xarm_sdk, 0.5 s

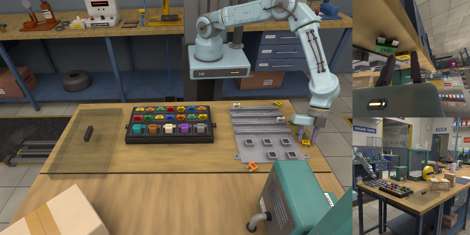R 677 314 877, 46 -12 -88, 24 97 0, 35. Base. Camera 1219 -158 1485, -75 -3 -66, 0 100 -5
arm.set_servo_cartesian([676.8, 313.6, 877.0, -179.9, 28.3, 165.9])
arm.set_gripper_position(407)
base.move(0.0, 0.0, 0.0)

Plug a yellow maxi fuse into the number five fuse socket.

arm.set_servo_cartesian([676.8, 313.6, 877.2, -180.0, 28.4, 165.9])
arm.set_gripper_position(195)
base.move(0.0, -0.1, 0.0)
